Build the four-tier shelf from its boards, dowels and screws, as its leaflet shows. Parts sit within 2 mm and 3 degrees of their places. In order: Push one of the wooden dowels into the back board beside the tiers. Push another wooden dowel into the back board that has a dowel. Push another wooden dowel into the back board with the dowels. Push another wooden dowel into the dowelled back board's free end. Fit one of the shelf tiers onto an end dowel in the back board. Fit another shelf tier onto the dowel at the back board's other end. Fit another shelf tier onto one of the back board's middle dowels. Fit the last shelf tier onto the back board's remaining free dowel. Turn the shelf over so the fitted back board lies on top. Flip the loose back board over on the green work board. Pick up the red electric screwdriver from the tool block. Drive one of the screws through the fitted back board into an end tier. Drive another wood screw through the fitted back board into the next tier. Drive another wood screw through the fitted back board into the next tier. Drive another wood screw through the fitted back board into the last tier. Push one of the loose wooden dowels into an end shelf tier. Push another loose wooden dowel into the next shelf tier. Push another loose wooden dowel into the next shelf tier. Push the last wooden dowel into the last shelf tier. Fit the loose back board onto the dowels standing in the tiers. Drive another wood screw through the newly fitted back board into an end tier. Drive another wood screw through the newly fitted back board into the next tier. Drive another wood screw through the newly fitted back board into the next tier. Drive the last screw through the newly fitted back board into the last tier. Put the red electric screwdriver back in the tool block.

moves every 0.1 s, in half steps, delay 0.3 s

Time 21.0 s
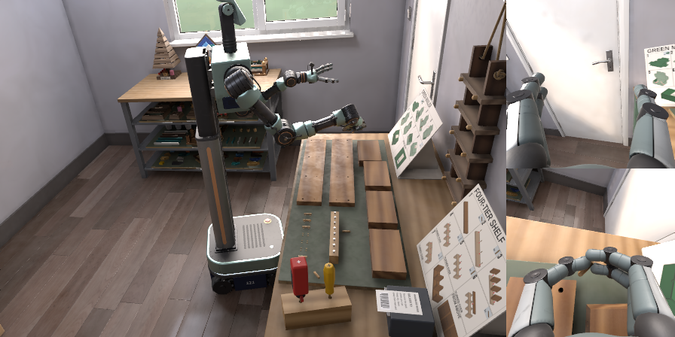C531 R609731710527566571596473489000t500491629i512502629m488507631e515702658 L593677779600498504504524403126t500575645i512426647m488426647e463713782

hold
hold
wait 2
R498500496
hold
hold
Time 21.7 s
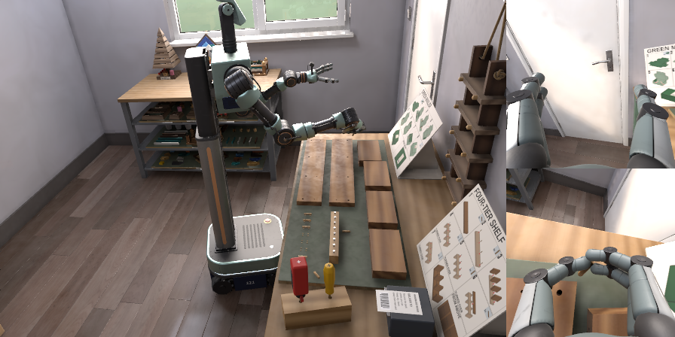C531 R609733709527565571595472489000t500491629i512502629m488507631e514702658 L593677778600498504504524403126t500575645i512426647m488426647e463713782

hold
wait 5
R491496495505498497500
R484494488512496492500
R474494481516496487500
R470492477520496483500
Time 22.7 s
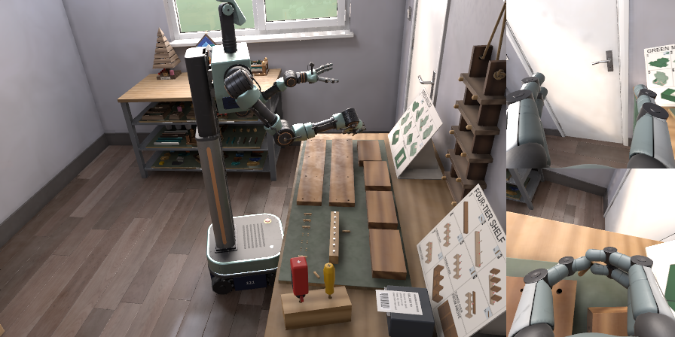C531 R609733709527564572595472489000t500491629i512502629m488507631e514703657 L593677778600498504504524403126t500575645i512426647m488426647e463713782

R470494477522496484500
R471494478522494484500
R474494481520494486500
R479496485516496487500
R484496488512498492500
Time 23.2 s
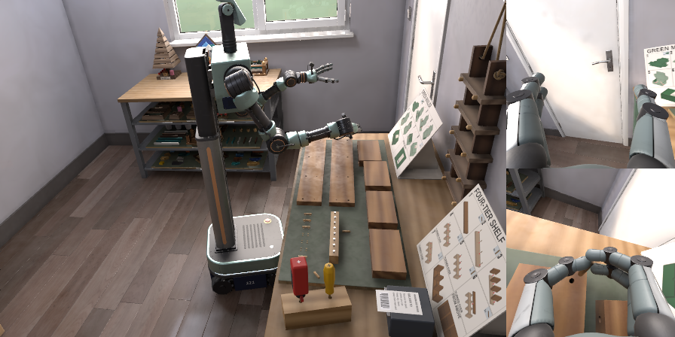C531 R602731704531548582591461488000t500491629i512502629m488507631e504709649 L593677778600498504504524403126t500575645i512426647m488426647e463713782

R488496492508498494500
R497504497
R502510504
R503510505
R502508504
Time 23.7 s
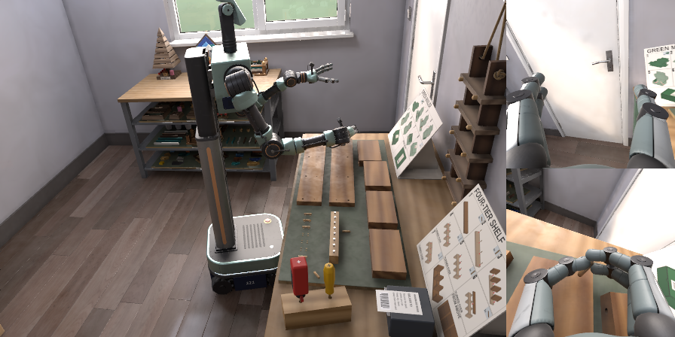C531 R599731702532537587589456486000t500491629i512502629m488507631e500711645 L593677778600498504504524403126t500575645i512426647m488426647e463713782

R502506501
R500506503
hold
R500504500
R498502499
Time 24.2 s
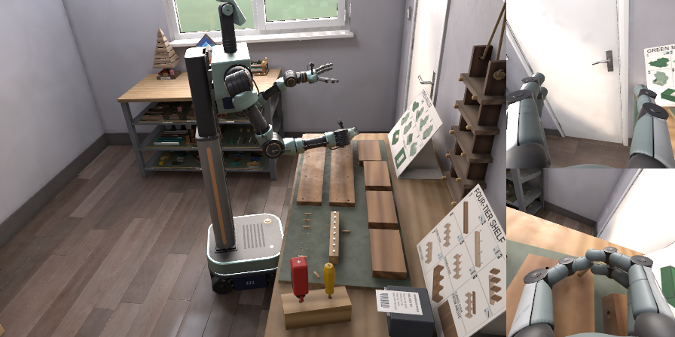C531 R600734703532537587589456486000t500491629i512502629m488507631e501710646 L593677778600498504504524403126t500575645i512426647m488426647e463713782

R497502497
R495502496
R494502495t500504498m500493496
R494500495
R494500495
